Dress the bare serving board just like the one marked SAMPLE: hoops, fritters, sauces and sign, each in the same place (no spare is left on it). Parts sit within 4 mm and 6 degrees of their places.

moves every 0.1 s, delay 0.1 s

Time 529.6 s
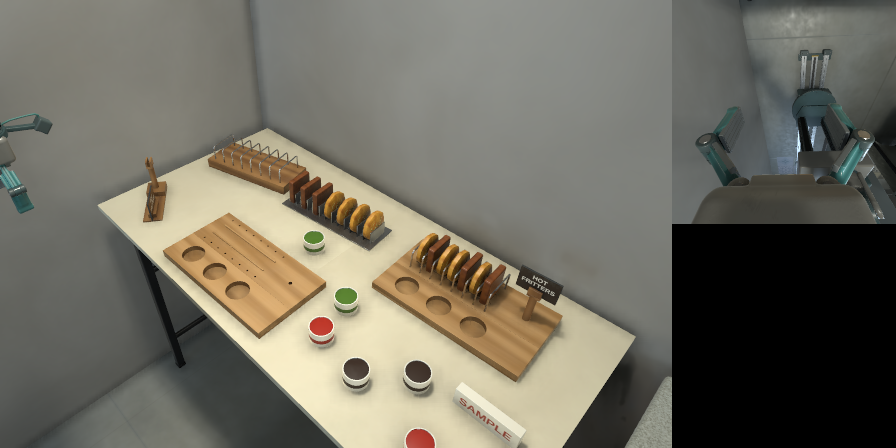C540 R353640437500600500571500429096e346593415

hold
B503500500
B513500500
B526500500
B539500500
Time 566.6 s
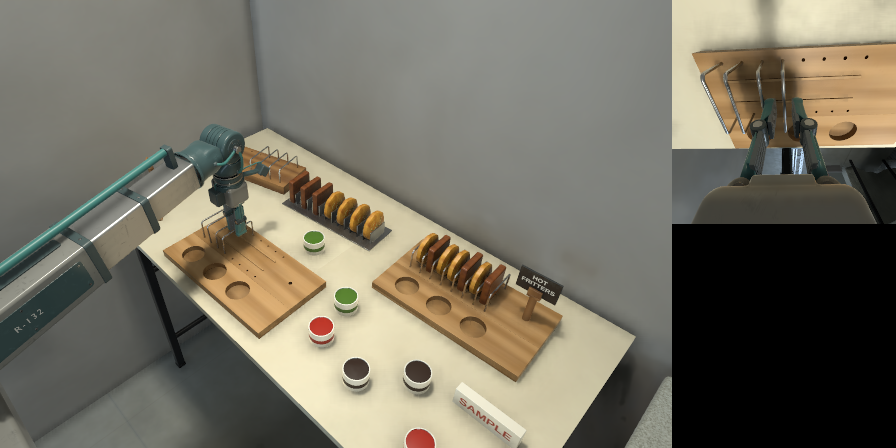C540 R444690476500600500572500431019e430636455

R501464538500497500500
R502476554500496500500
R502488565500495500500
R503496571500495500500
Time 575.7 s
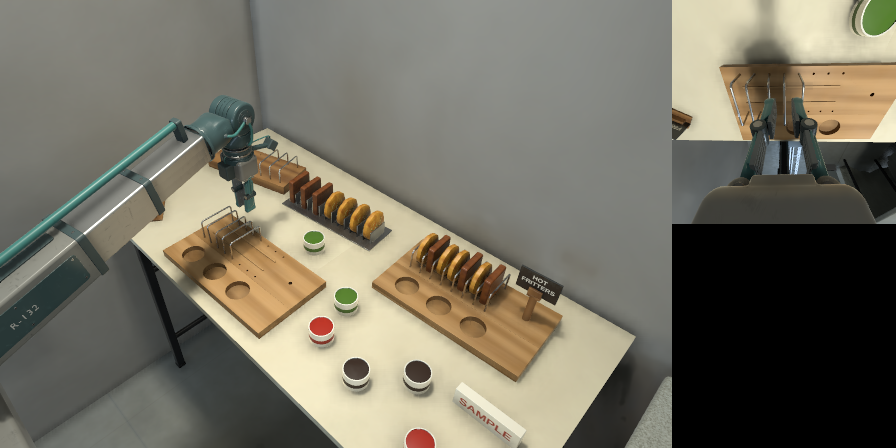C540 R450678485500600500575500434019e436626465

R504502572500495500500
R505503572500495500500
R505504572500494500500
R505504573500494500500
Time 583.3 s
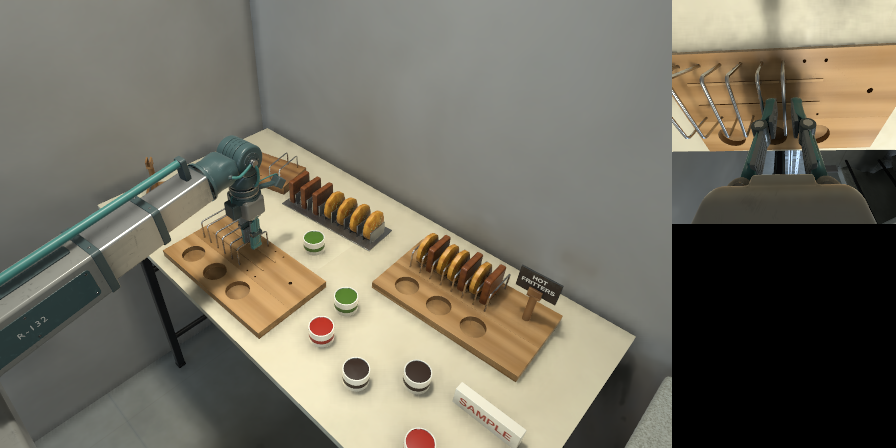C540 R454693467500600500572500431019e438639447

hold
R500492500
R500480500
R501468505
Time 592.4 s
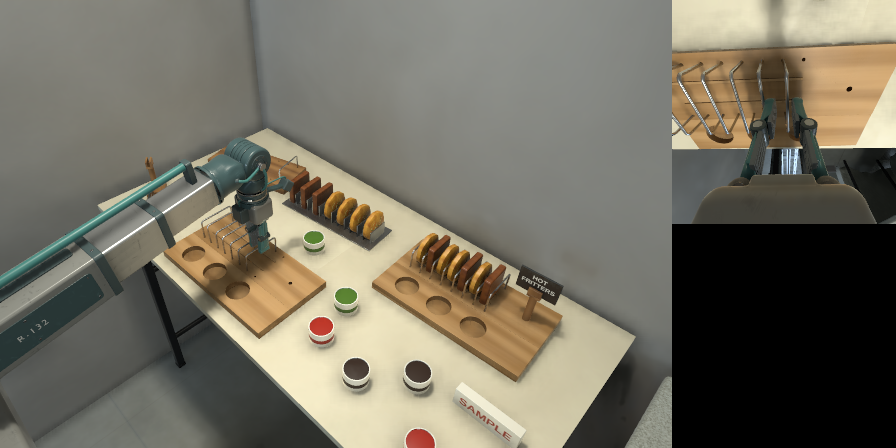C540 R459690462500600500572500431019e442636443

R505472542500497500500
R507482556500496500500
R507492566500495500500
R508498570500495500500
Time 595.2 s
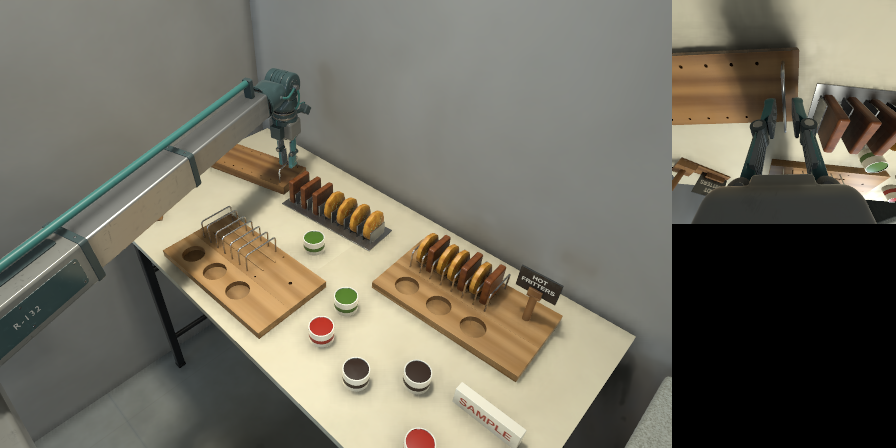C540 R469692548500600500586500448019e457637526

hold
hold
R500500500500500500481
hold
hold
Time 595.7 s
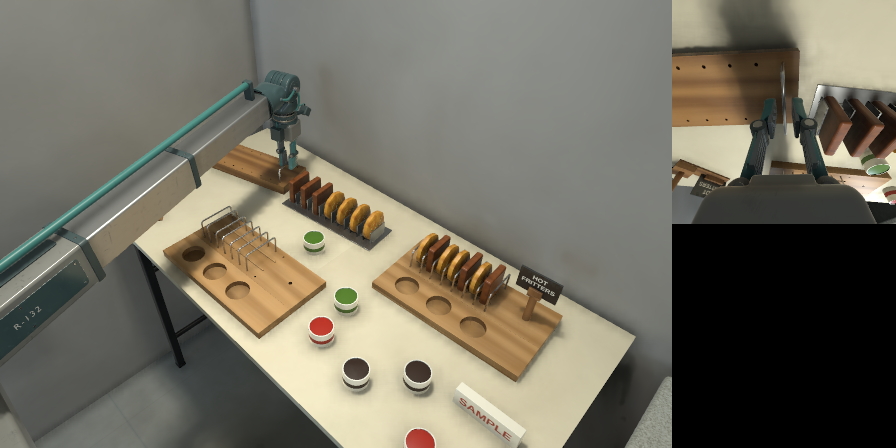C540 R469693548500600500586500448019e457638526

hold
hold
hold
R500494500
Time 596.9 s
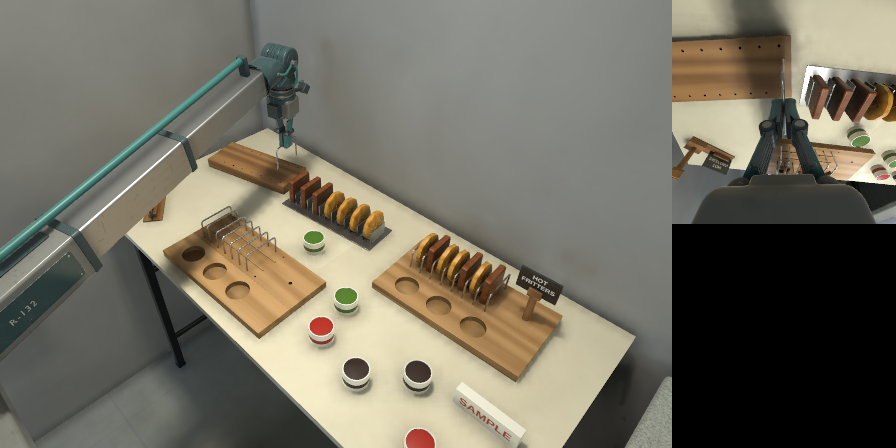C540 R469673543500600500585500448003e457620521

R496496429500505500500
R496500427499505500500
R496501426499505500500
R496501425499505500500
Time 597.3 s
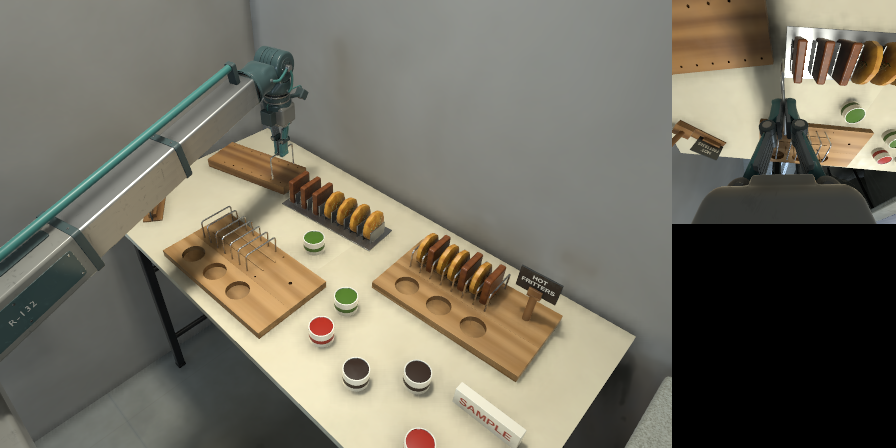C540 R468669523500600501582500443003e454617502

R496501426500505501500
R496501426500505500500
R496501426500505500500
R496502426500505500500
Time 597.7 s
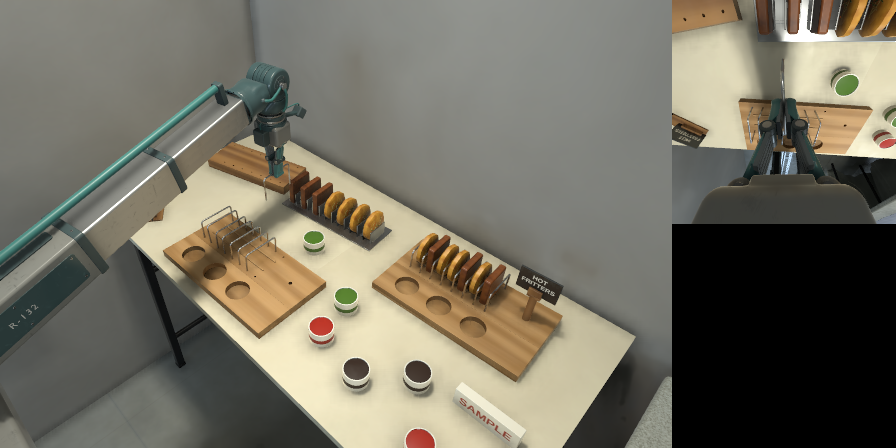C540 R467669500500600500579500439003e452617480

R496501426499506500500
R496503426499506500500
R496505427499505500500
R496517434500505500500
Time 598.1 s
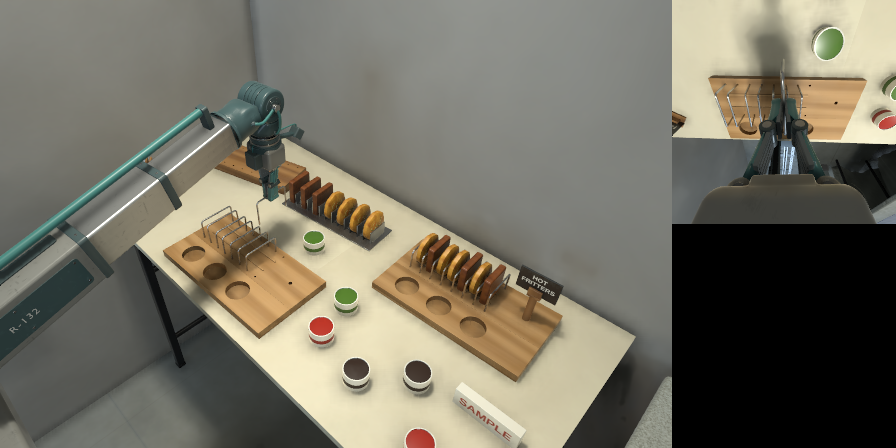C540 R465670477500600500575500434003e450618458

R497534447
R498546463
R499548479499501500500
R499538490499501500500
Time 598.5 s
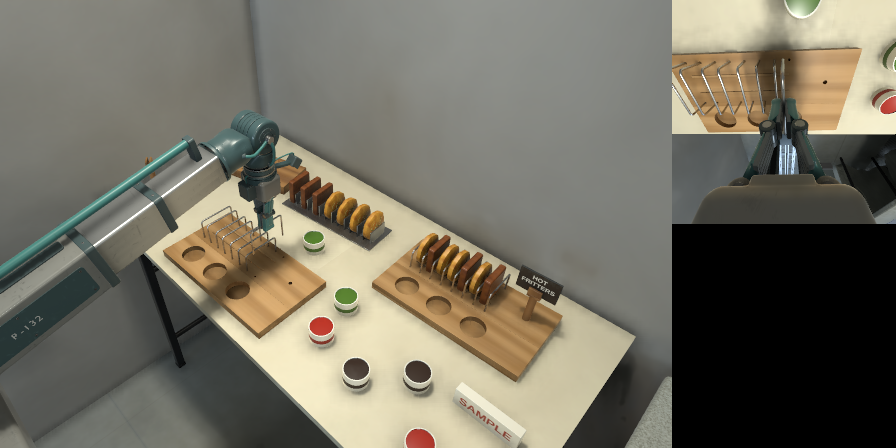C540 R464678460500600501573500431003e447625441

hold
hold
R500503500
hold
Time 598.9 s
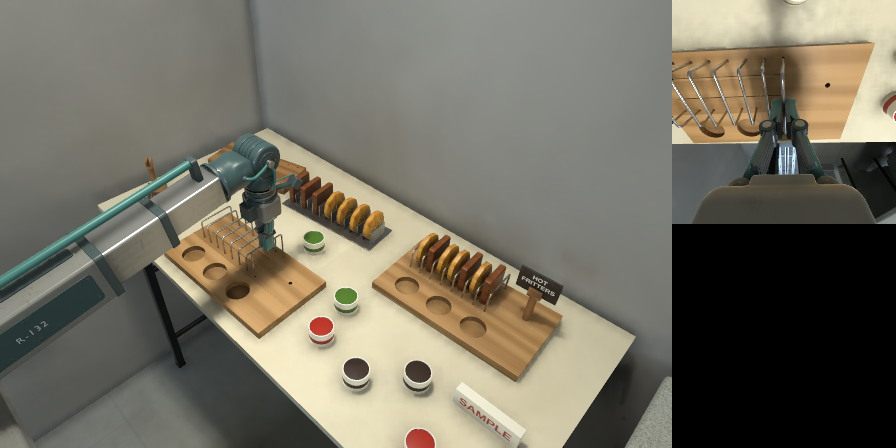C540 R464687457500600500572500431003e447633439

hold
hold
R500504499
R500508499
R500511499
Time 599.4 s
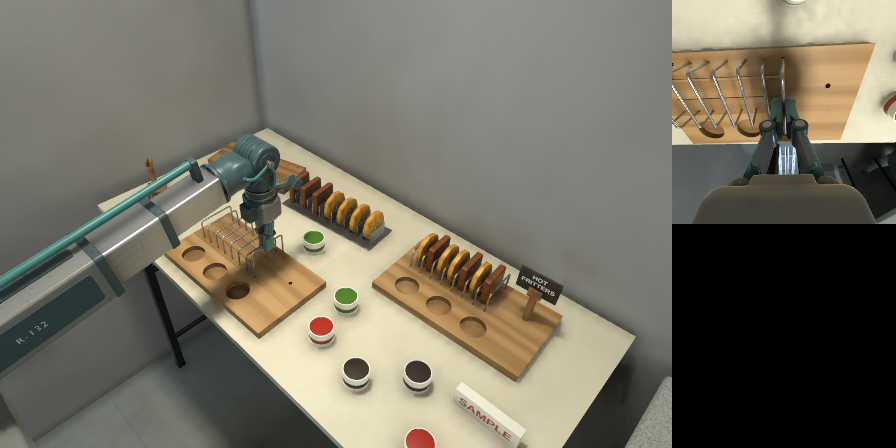C540 R464687457500600500572500431003e447634439

R500511500
R500512500
R500512500
hold
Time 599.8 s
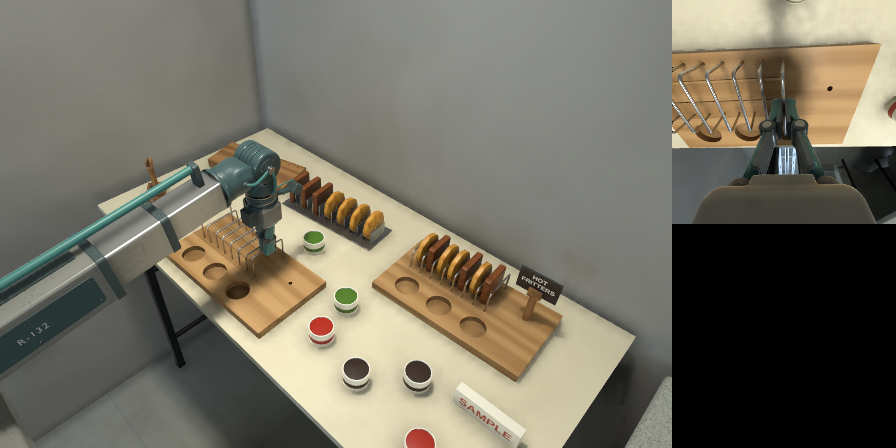C540 R464691457500600500572500431003e447637439

hold
R500502500
hold
hold
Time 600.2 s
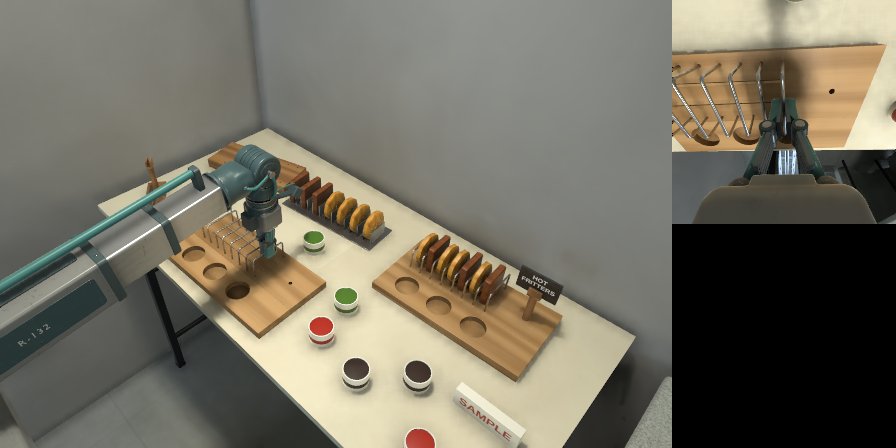C540 R464693457500600500572500431003e447638439

R500501500500500500513
hold
hold
hold
hold
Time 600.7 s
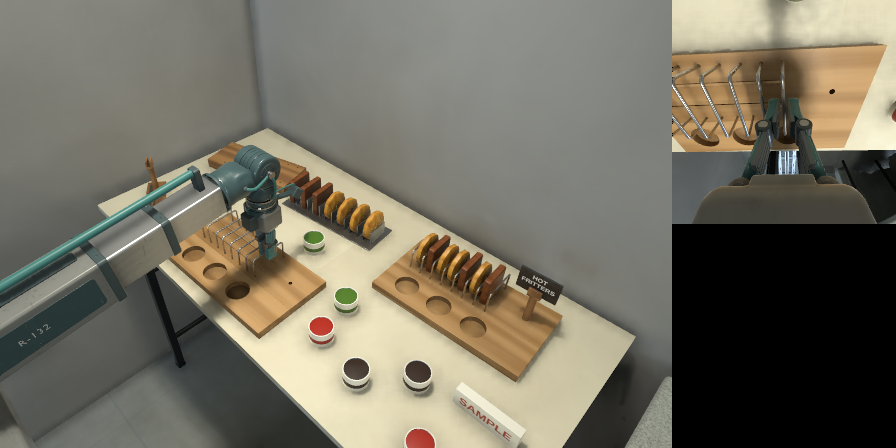C540 R464693457500600500572500431016e447639439

hold
R500493500
R500480500
R505468504500500500511
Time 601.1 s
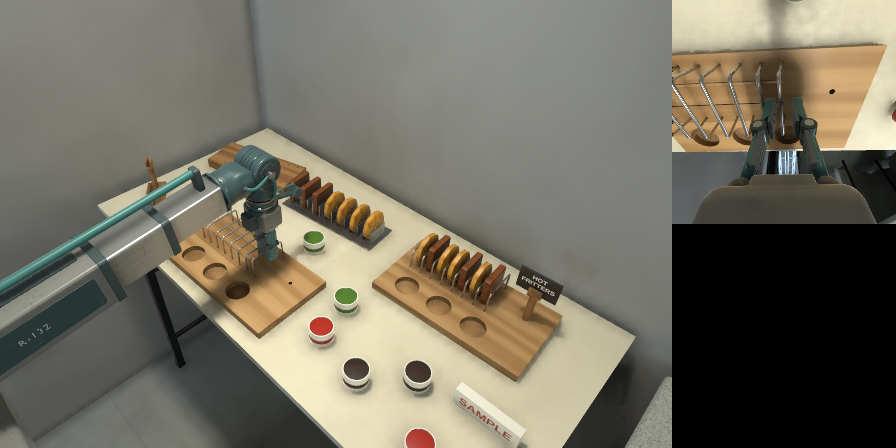C540 R464693457500600500572500431019e447638439

R514461510500499500500
R528465519
R542476529500498500500
R552487536
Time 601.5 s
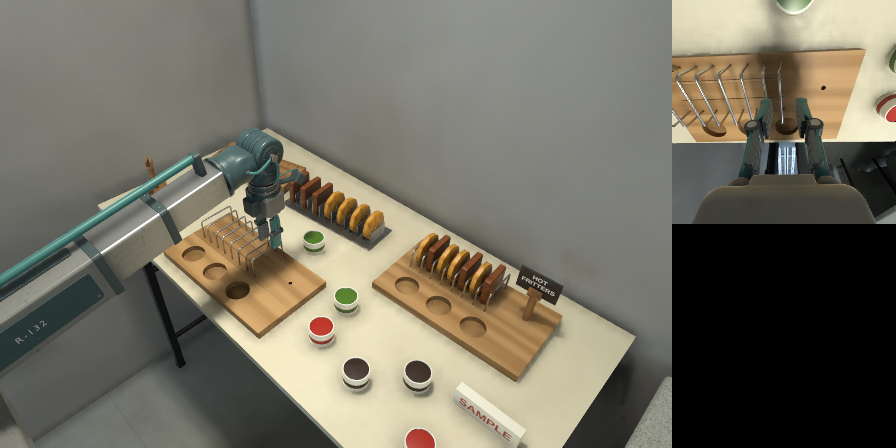C540 R467683459500600500572500431030e450630441

R558495540500498500500
R560498542500498500500
R560500542500497500500
R560501542
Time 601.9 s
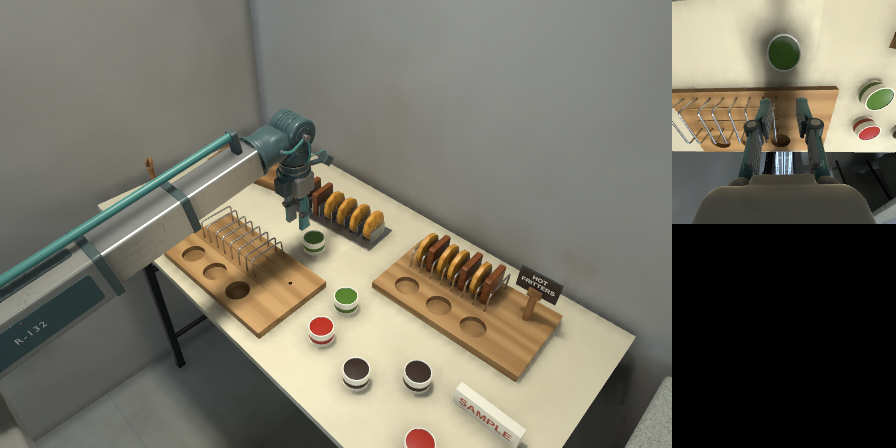C540 R483680470500600500574500433030e466626453

R560501542500497500500
R561502542
R561504542500498500500
R555507538500498500500
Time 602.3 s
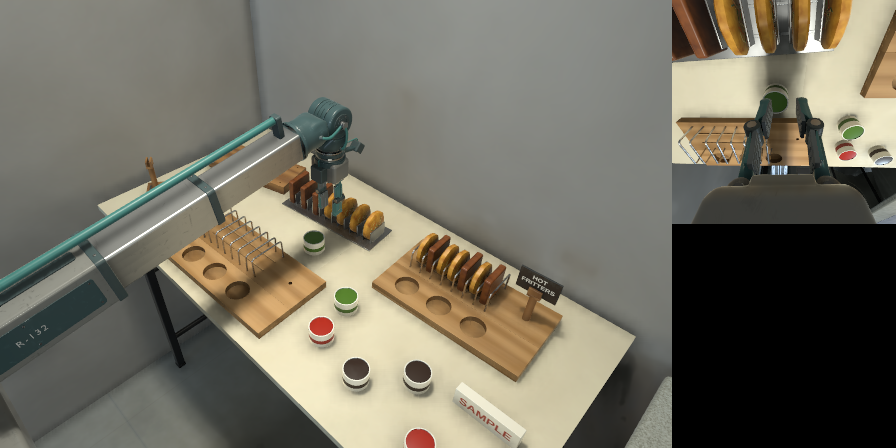C540 R502680483500600500576500435030e484626466

R545511531
R531511522
R517508512501499499500
hold
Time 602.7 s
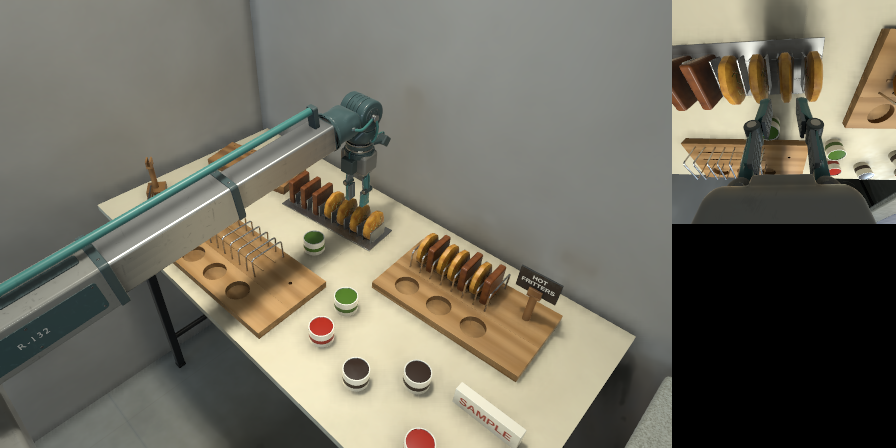C540 R517682493499600499577500436030e499628477

R502501502
hold
hold
R500508500
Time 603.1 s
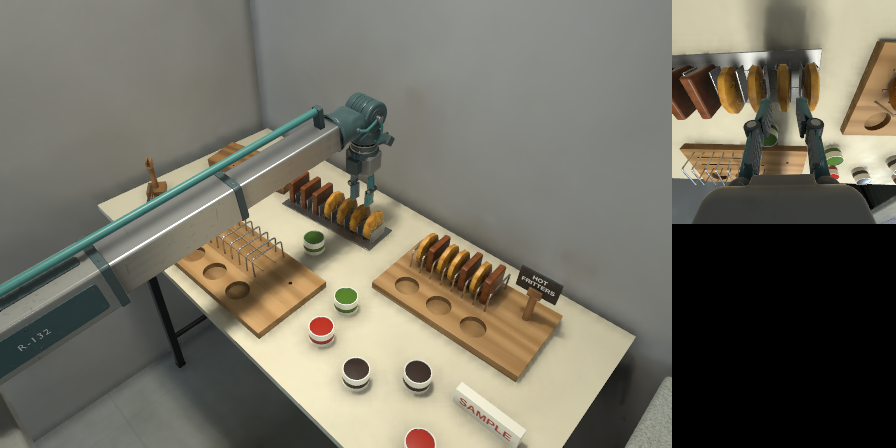C540 R519683495500600500577500436030e501629478

R499517500
R499523500
R499524500
R500518500
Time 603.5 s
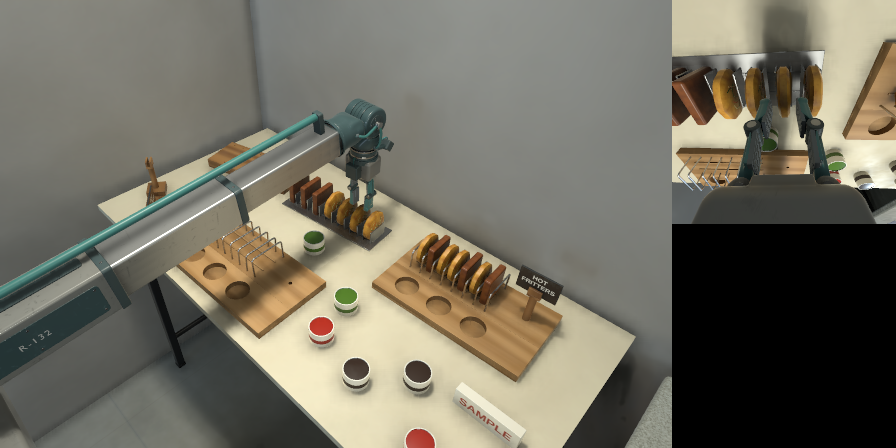C540 R519688495500600500577500436030e500632478

R500512500
hold
hold
hold
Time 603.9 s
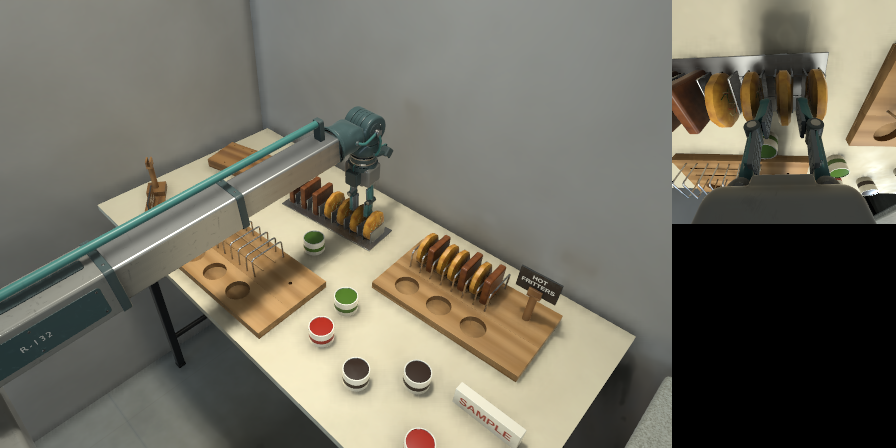C540 R519692495500600500577500436030e500637478

R500500500500500500486
hold
hold
hold
hold
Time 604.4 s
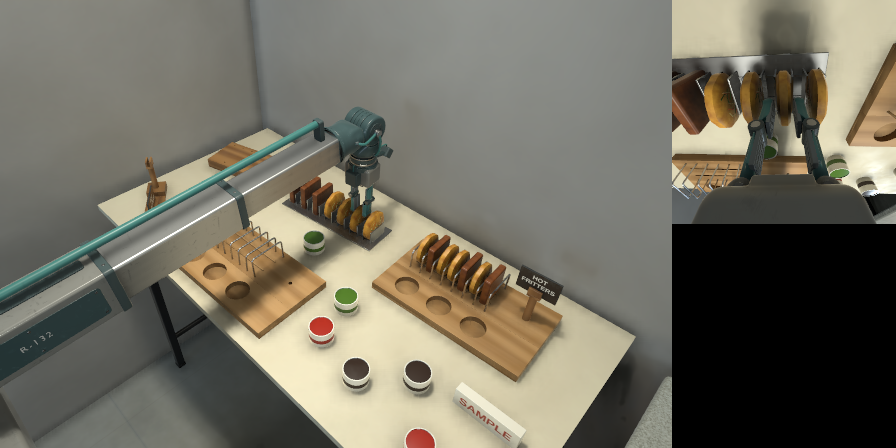C540 R519692495500600500577500436018e500637477

hold
R500493500
R500479500
R499462500
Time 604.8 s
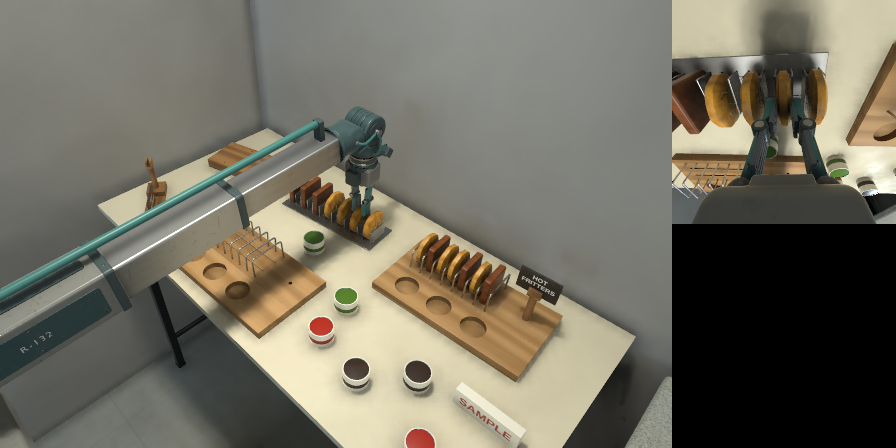C540 R519691495500600500577500436017e500637478

R498448500
R488443499
R473446498500501501500
R454458496
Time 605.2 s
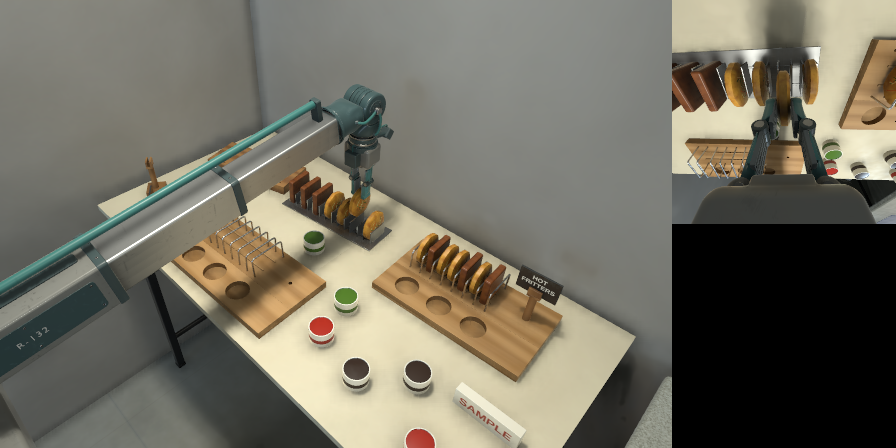C540 R517677495500600500577500436017e500625478

R438474494501502501500
R428488493501502501500
R423496493501502501500
R422500492501502501500
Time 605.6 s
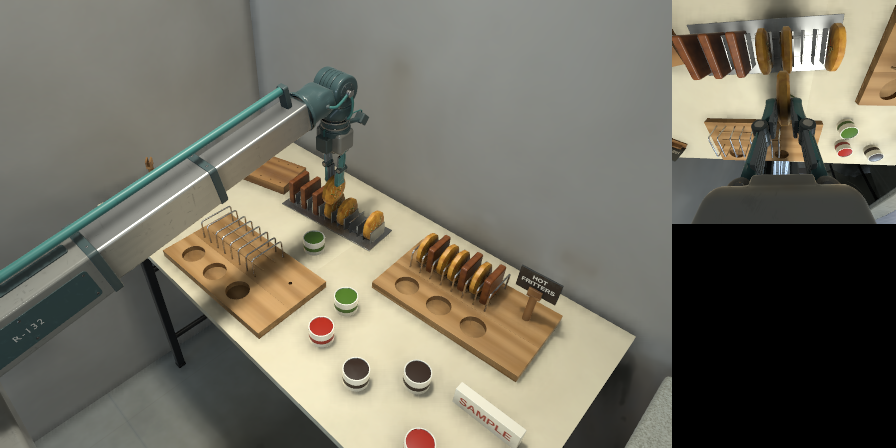C540 R499668493499600501576501435017e485616475

R422502493501502502500
R422502493
R421501493501502502500
R421501493
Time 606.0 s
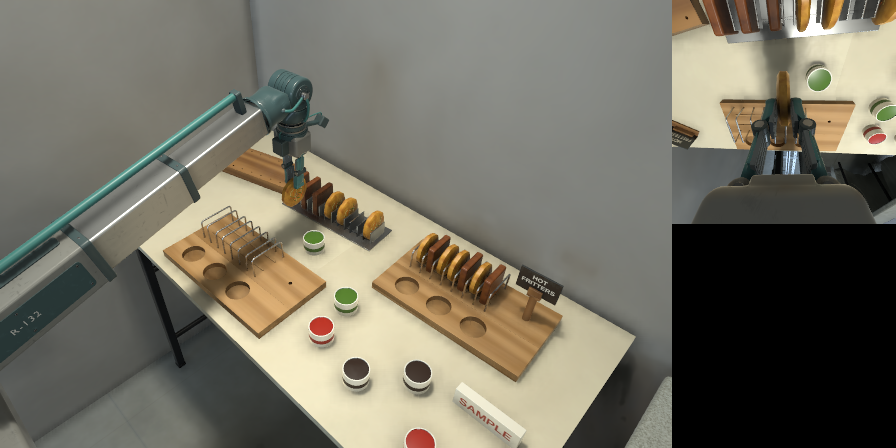C540 R475668491498600502575503434017e464616472

R421501493501502502500
R421502493501502502500
R422503493501502502500
R429507493
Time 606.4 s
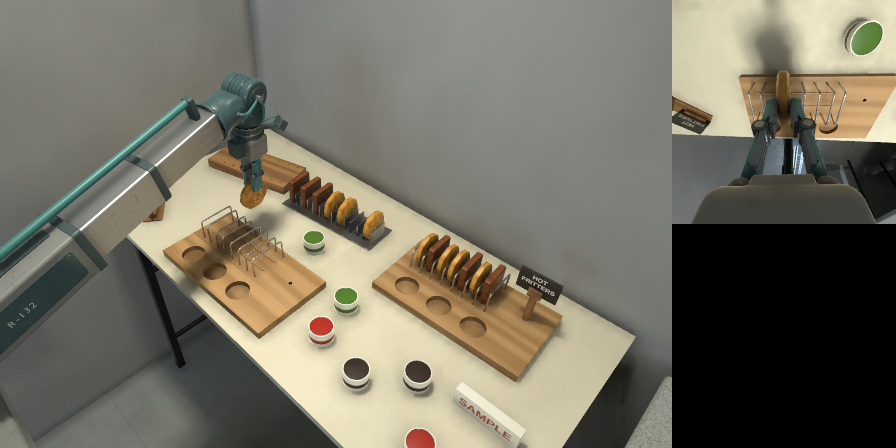C540 R451669489497600503573505432017e442617468

R441511494501501501500
R458511496
R476508498
hold
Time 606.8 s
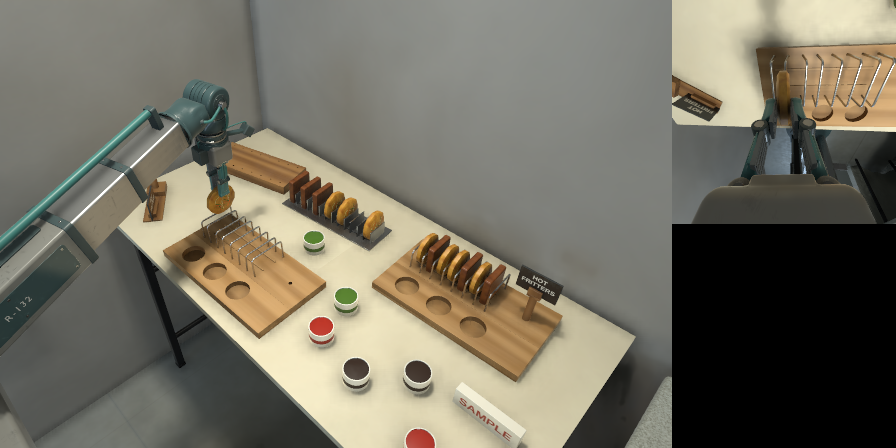C540 R434672488496600504572506431017e425620464

hold
hold
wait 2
R500507499
R500514499500501500500
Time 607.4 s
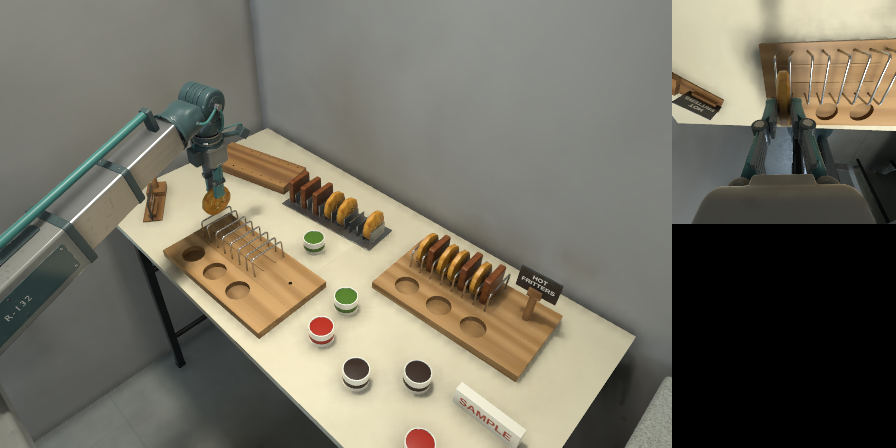C540 R432672488496600504572506431017e422621464

R500520499
R500523500
R500528500
R500531500
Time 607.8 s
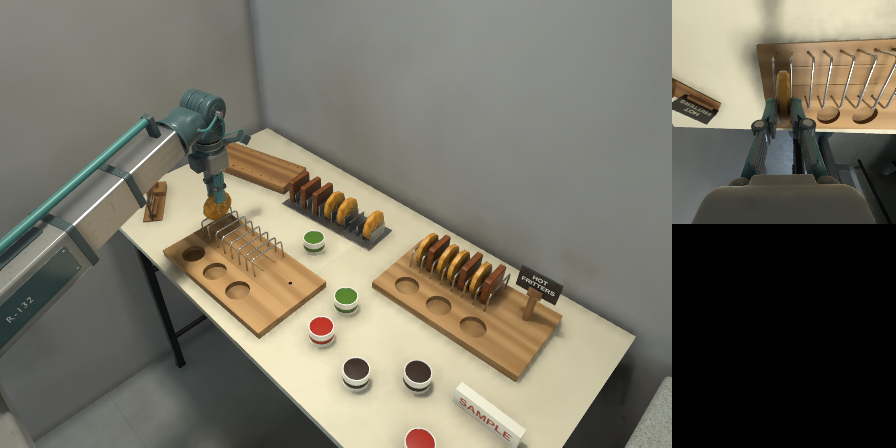C540 R432677487496600504572506431017e422625464

R500529500
R500524499
R500515500
hold
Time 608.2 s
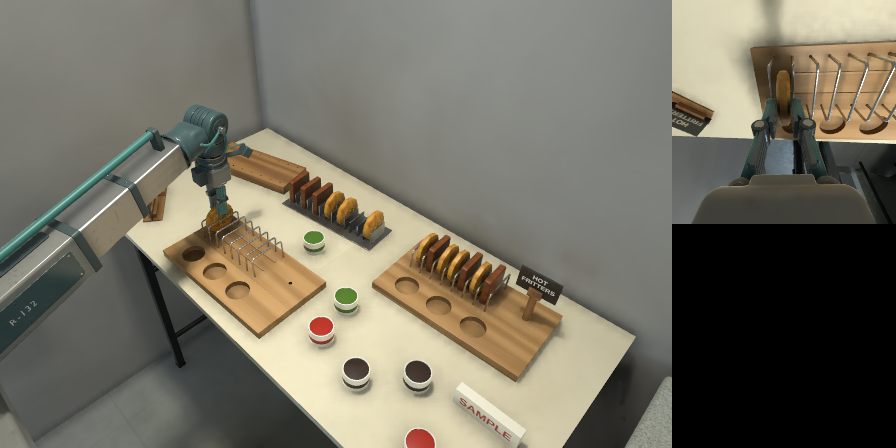C540 R432686488496600504572506431017e422632463

hold
hold
hold
R500500500500500500503
hold
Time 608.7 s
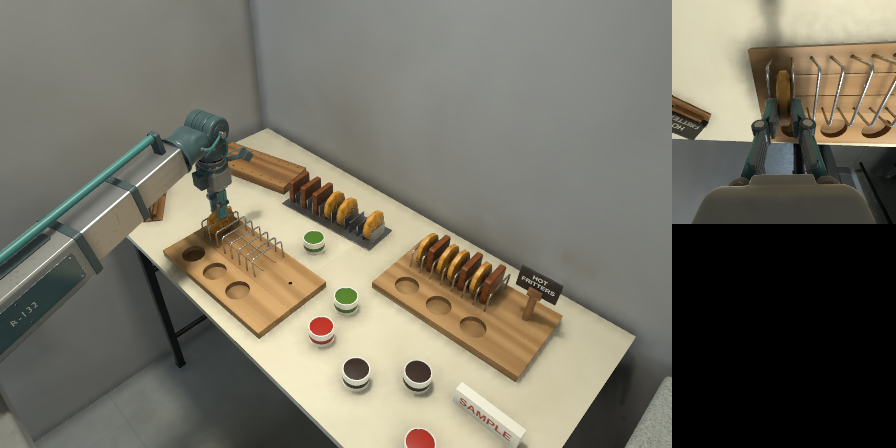C540 R432688487496600504572506431017e422634463

R500493500
R500481500
R502468502500500500511
R506460506
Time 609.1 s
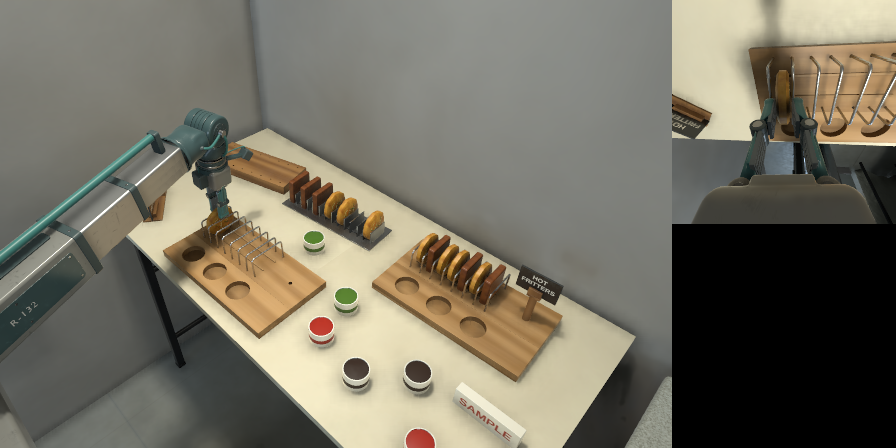C540 R432686487496600504572506431020e422633463

R517464515499499500500
R530479527499498499500
R543493537
R550504544499498499500
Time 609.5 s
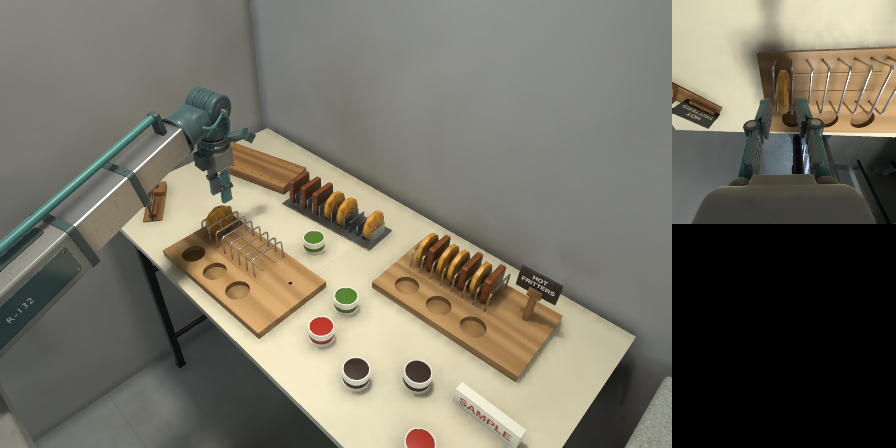C540 R436676491496600504572506431031e426623467

R553508546499498499500
R553509547498497498500
R553509548
R553509547499497498500
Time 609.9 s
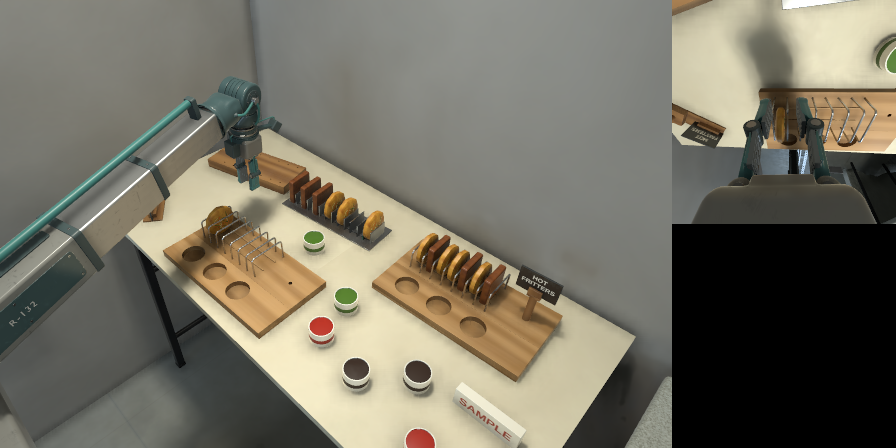C540 R451677504497600502574504433031e440624482

R553510547499498498500
R553510547499497498500
R548511543
R540512536
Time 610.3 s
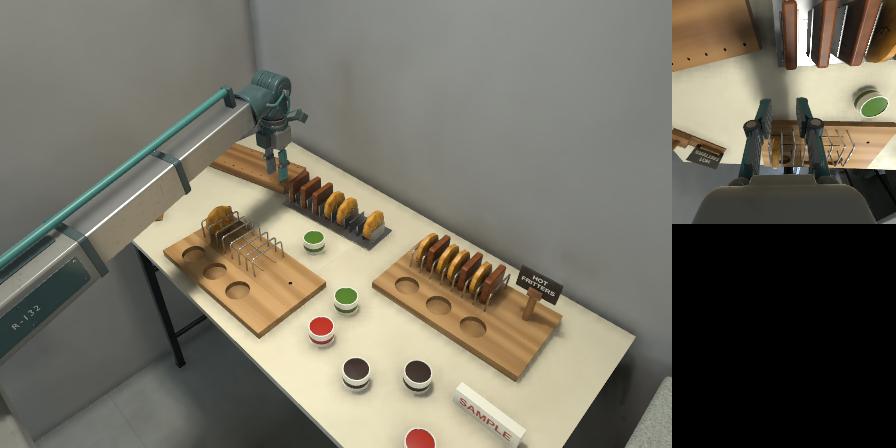C540 R467680518499600501576502435031e455626497

R528511524500499499500
hold
R507503506
hold
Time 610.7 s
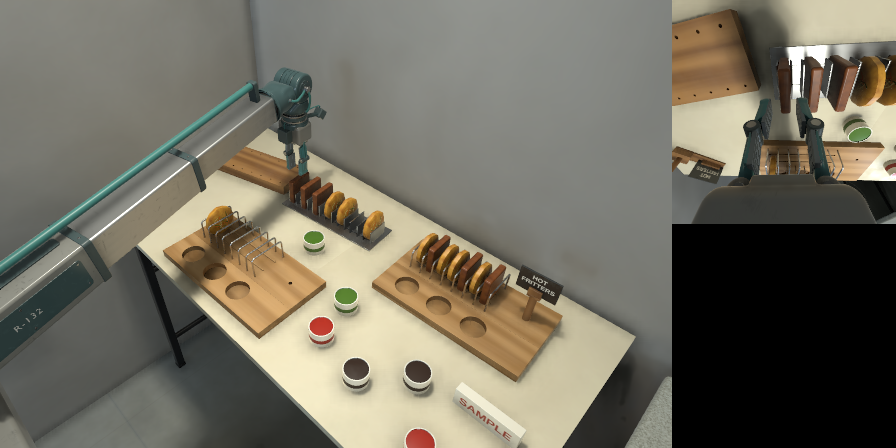C540 R478683528500600500577500436031e464629507

hold
hold
hold
R499508499
R499517499
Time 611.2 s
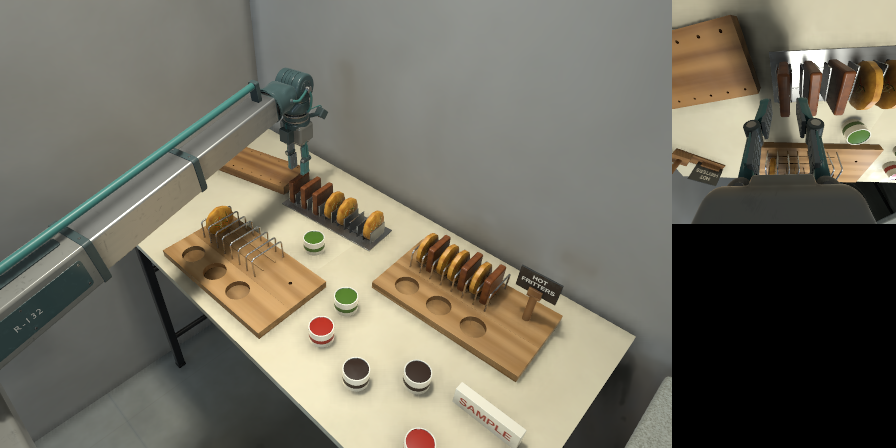C540 R478683528500600500577500436031e465629507

R499523499
R500524500
R500518500
R500512500
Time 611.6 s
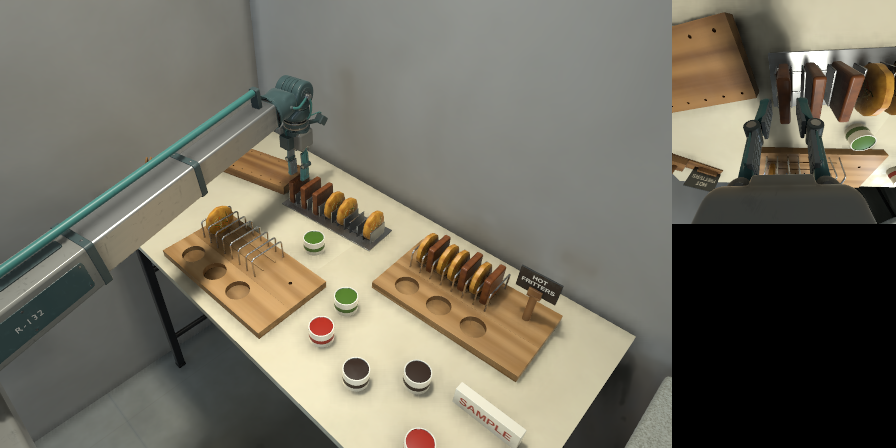C540 R478689528500600500577500436031e464634507

hold
hold
hold
R500500500500500500485
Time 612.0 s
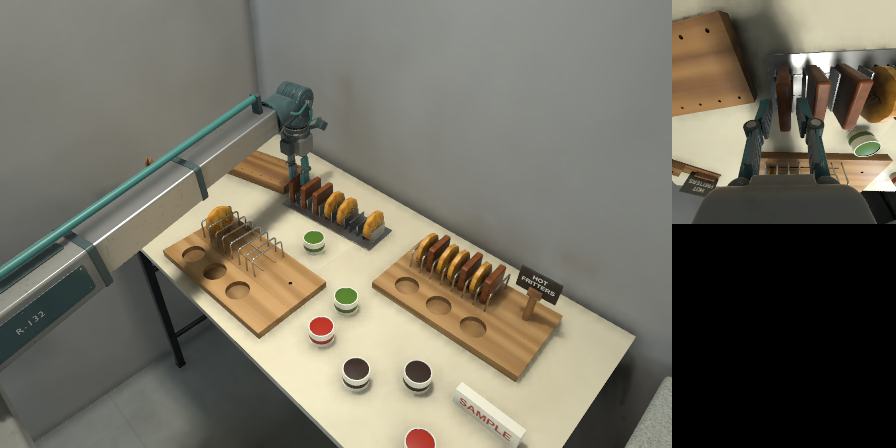C540 R478692528500600500577500436031e464637507

hold
hold
hold
hold
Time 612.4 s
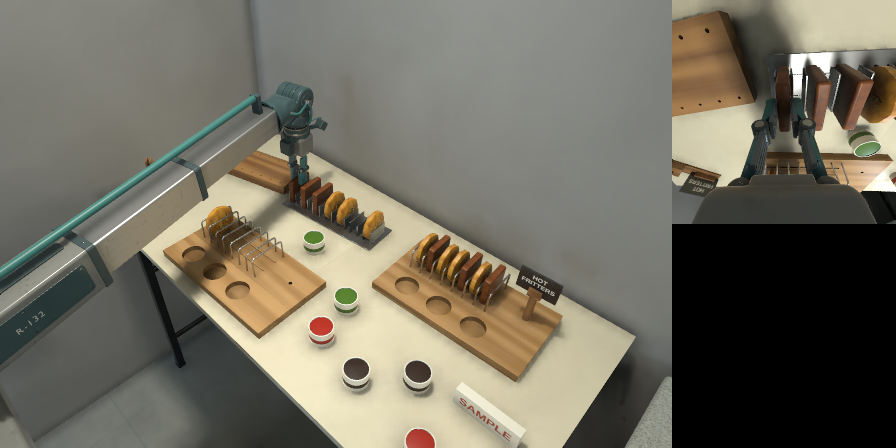C540 R478692528500600500577500436016e464637507

hold
R500493500
R500480500
R500465499
R499454499
